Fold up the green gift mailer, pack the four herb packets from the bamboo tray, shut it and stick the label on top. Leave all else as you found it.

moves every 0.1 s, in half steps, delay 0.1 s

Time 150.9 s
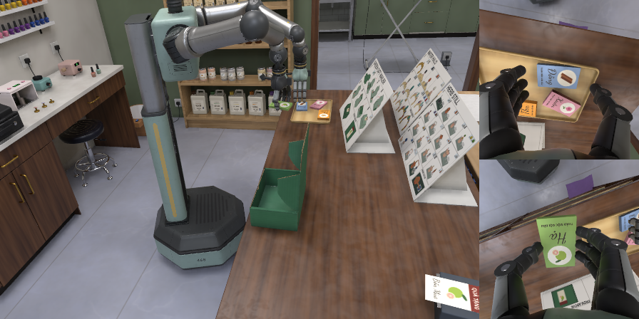C532 R532673634502599512542488590051t500465645i523533647m500533647r477533646e505569564 L565687693500600500516500599103t500561645i523440647m500440647r477440647e512585737

R459490467503464499500
R459492467503466499500
R459492467504464498500
R459490467504464498500
R459490467502464497500
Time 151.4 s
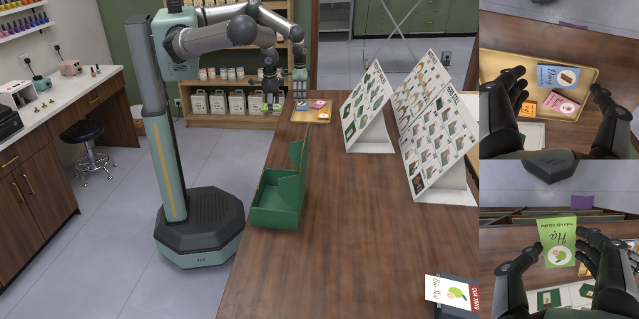C532 R520670625500599516509484598051t500465645i523533647m500533647r477533646e494570550 L565687693500600500516500599103t500561645i523440647m500440647r477440647e512585737

R460492470502468497500
R476494482501480498500
R492496495
R499498502499500502500
hold
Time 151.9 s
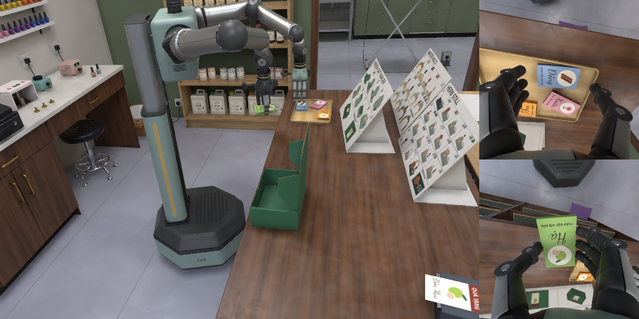C532 R515669620499598518493482598051t500465645i523533647m500533647r477533646e489571545 L565687693500600500516500599103t500561645i523440647m500440647r477440647e512585737

L497504501t500499500i500501500m500501500r500501500
L506526499500502500500
L514548497500504500500
L511552497
L503544499
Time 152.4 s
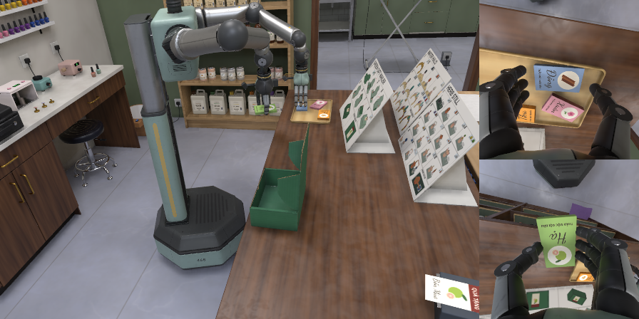C532 R515669620498598517493482598051t500465645i523533647m500533647r477533646e489571545 L567696692499600500518500598102t500560645i523441647m500441647r477441647e513592733

L497530501
L496518502
L498506503
hold
hold
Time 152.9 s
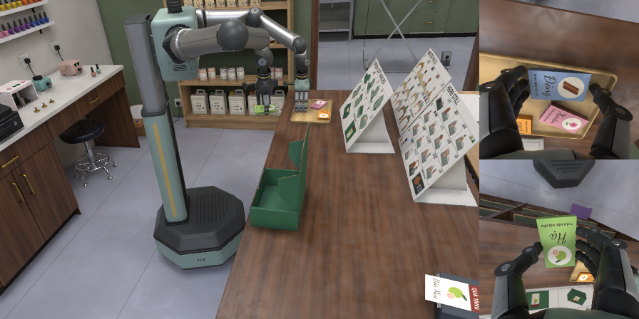C532 R515669621498598517493482598051t500465645i523533647m500533647r477533646e489571545 L568701692500600500518500598102t500560645i523441647m500441647r477441647e513595732

Lt500497500i500503500m500503500r500503500
Lt500494500i500506500m500506500r500506500
Lt500496500i500504500m500504500r500505500
L496500502t500497500i500504500m500505500r500505500
Lt500498500i500505500m500505500r500505500
Lt500503500r500505500
Lt500501500i500501500m500501500r500501500
Lt500494500i500501500m500501500r500501500
